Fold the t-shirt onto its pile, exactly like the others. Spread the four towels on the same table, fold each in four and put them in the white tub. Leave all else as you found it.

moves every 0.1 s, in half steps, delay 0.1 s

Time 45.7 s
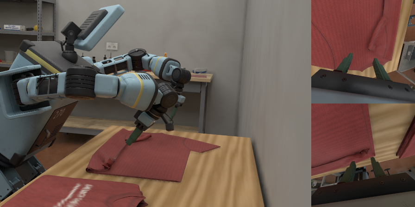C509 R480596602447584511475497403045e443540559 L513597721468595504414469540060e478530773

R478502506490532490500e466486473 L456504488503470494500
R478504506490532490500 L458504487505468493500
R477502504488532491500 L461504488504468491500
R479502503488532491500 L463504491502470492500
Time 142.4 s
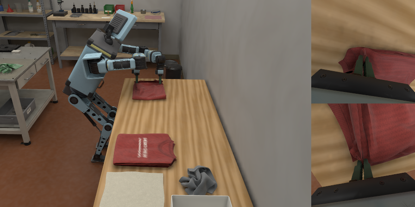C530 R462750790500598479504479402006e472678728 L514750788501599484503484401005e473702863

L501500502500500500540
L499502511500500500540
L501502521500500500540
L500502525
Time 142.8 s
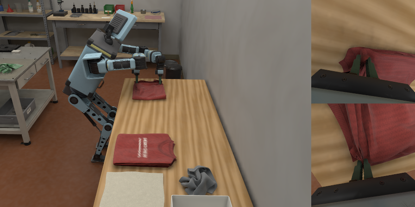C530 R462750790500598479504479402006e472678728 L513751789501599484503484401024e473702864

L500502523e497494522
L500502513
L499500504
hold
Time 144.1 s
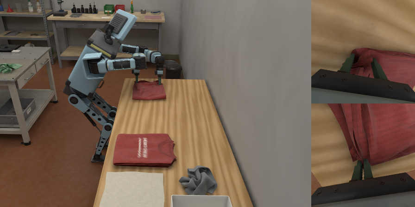C530 R462750790500598479504479402006e472678728 L513753791501599484503484401049e473702866

L500500500501500502500
hold
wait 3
L500504500
L499506498
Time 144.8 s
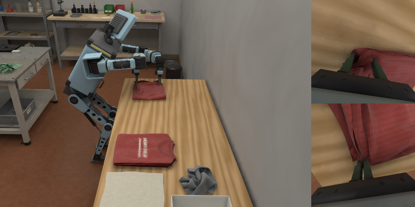C530 R462750790500598479504479402006e472678728 L513753791500599484503484401049e473702866

L499508498
L499508498
L500508500
L500506500
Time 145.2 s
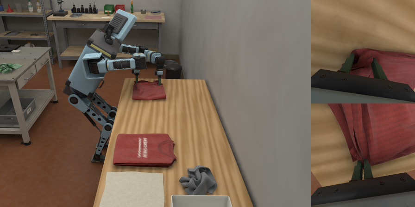C530 R462750790500598479504479402006e472678728 L513754791500599484503484401049e473703866

L500506500
L500508500
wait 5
L501508496497500499490
L499508492496500499500
L499508492
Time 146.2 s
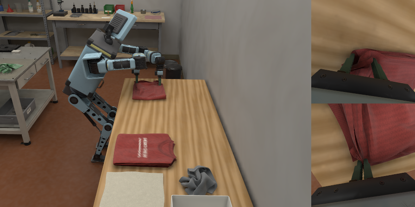C530 R462750790500598479504479402006e472678728 L513754791500599484503484401049e472703866

L501506497498500501500
hold
hold
hold
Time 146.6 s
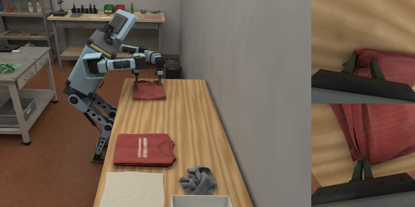C530 R462750791500598479504479402006e472678728 L513754790500598482503482402039e472704866

L499508498500500500490
L500508494496500499500
L499508492494500500500
L501506496496500499500
hold
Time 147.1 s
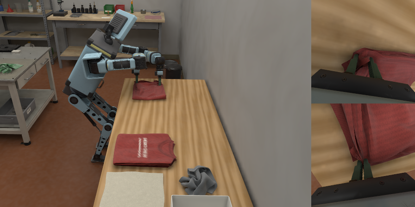C530 R462750790500598479504479402006e472678728 L513754789500598479503479402030e472705866

hold
hold
L499508498498500501490
L500508494494500500500
L501506491490500501500
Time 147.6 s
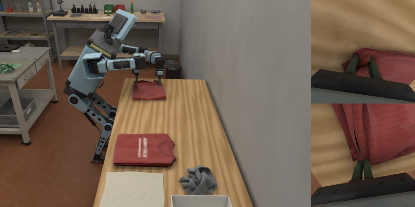C530 R462750791500598479504479402006e472678728 L513754788501598478503478403025e472705866

L501506496494500500500
L499508498
hold
hold
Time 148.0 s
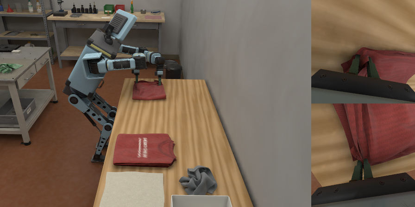C530 R462750791500598479504479402006e472678728 L513754787501596474503474404021e472706867

hold
L500508500500500500490
L501508496494500500490
L499508492487500500493
L500508494489500499493
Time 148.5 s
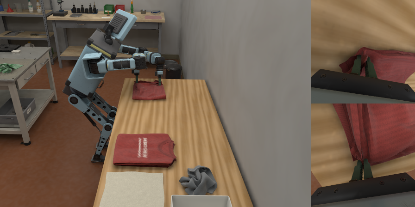C530 R462750790500598479504479402006e472678728 L513754787501595470503470405010e471706868

L501508496494500500495
hold
hold
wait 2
R501494497 L499502498504500501500
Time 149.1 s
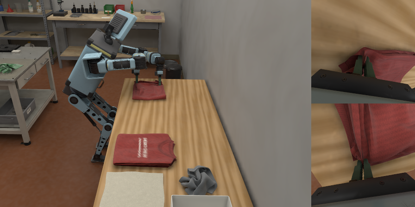C530 R462750791500598479504479402006e472678728 L513754786501594466503466406007e471708870

R501486496502500499500 L499494498507500502500
R500478494 L501484496507500502500
R500474494502502499500 L500476494508500499500
R501470496 L499470492510500499500
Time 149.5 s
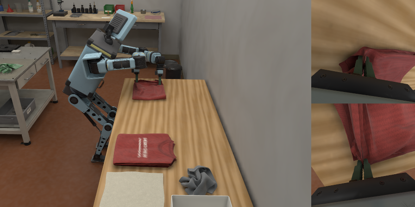C530 R462746790501598480503480402006e472677726 L513751785500595470503470405006e472706868

R501468496503500501500 L500468494511500501500
R500468494 L500466494509500501500
R502468493502500499500e495478487 L500468494509500501500
R500470494502500499500e495478487 L500470494508500499500
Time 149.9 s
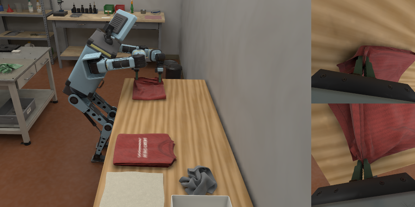C530 R462739788501598481503481402006e471673723 L513744784500597477504477403006e473701863

R501472496e496482489 L500472494508500499500
R501480496e497488492 L501478496506500500500
R501486497e498490494 L501486497504500501500
hold
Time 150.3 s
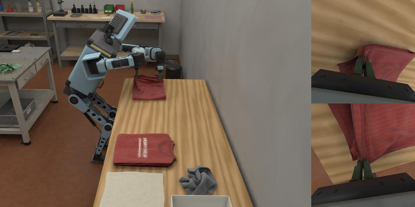C530 R462734787501598482503482402006e470669721 L513739783501598483503483402006e474696859

R500498500
L500500500
R500500500502500499500
hold
hold
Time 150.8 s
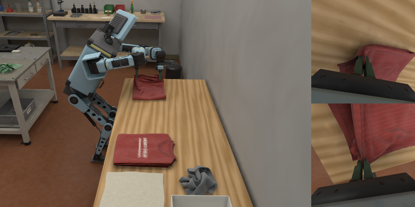C530 R462733787501598483503483402006e470668721 L513738783500599483503483401006e474696858

hold
R502488499501500502500 L502490499503500501500
R504474499503500501500 L504478501
R507460495504500501500 L506466500504502499500
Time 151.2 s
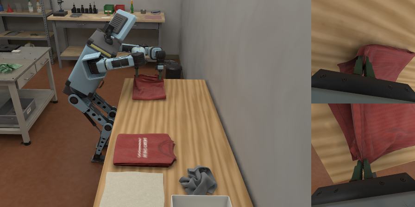C530 R462732787501599483503483402006e470668720 L513737783500599484504484401006e475695858

R507454495504500501500 L507458502506502498500
R509446495506500500500 L510452503506500500500
R509444495506500500500 L510450503506500500500
R509444497505500502500 L509448501506500500500
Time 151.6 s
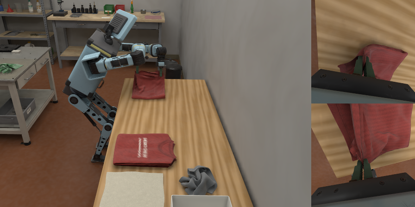C530 R464722786501599487503487401006e468664716 L515729783500599487503487401006e475689855

R510442499504500501500 L510448503506500500500e500456481
R510442499506498500500e487470487 L510446505506498500500
R508440499506498500500 L508444506504494501500
R508438499504496501500 L507440508504494501500
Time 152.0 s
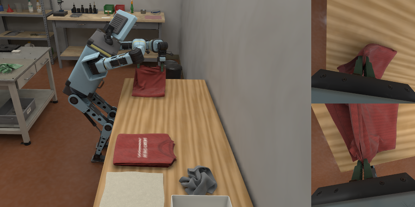C530 R466710785500600491504491400006e466659713 L517717784500600492503492400006e475680850

R511438501504494501500 L508438512506494500500
R511438501504494501500 L508436516506492500500
R508440499504494501500 L506438517504492501500e489448491
R509442501506492500500 L505442521504492501500e489448493
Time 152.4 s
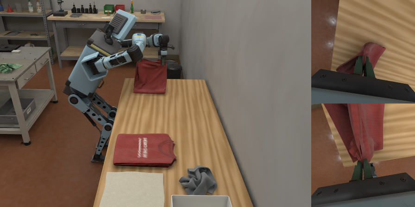C530 R468696785500600495508495400006e464654712 L519703786500600496509496400006e474672847

R507446502506492500500 L504446524506492500500e487454494
R504456501504492501500 L503456527506490500500e487458500
R503464501503490501500 L500462530504486501500e487460511
R501466502502484499500 L495466540503480501500e489466529
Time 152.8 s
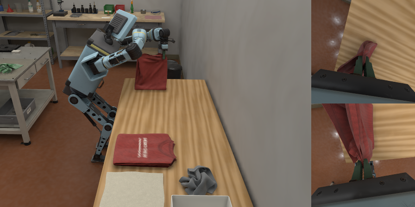C530 R470684785500600499513499401006e462650712 L520692791500600500515500401006e471661846

R499470504500480500500 L489470548500476500500e493474547
R500476506500478500500 L483476555500474500500e488474563
R500484506500476500500 L478482558500472500500e488476568
R499490504500476500500 L477490557500472500500e488488568
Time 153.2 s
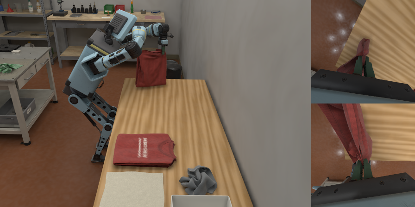C530 R470677786500600500527500404006e462648714 L518685801500600500532500405006e469654856

R500496506500478500500e495490504 L474496553501472502500e488496563
R498500507500478500500e490480501 L471498550501472502500
R494498508500478500500 L466498550500474500500
R494500508500478500500 L464500548500474500500
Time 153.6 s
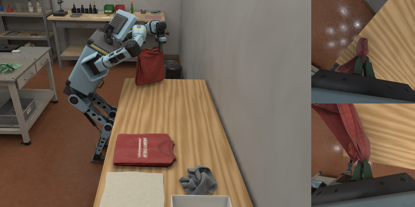C530 R470676788500600500544500410006e461646715 L512683813500600501552501414006e466652871

R494500508500478500500 L463500545498472501500
R494500506500478500500 L459500542499472503500
R494500506500478500500 L459500540501474502500
R492500507500478500500 L456500538500474500500
